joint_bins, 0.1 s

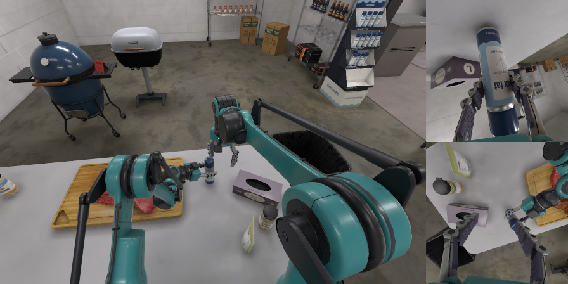R joints -8 15 109 0 90 43, 530 -107 335, 0 0 -100, 57 82 0, 84. L joints -7 56 159 52 59 -69, 646 -72 114, 43 -73 -53, 87 50 1, 51. Torso joints 153. Camera 56 -10 922, 70 -9 -71, -12 -99 0

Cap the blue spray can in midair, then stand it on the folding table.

128 127 128 128 128 128 185 128 128 128 128 128 128 91 128
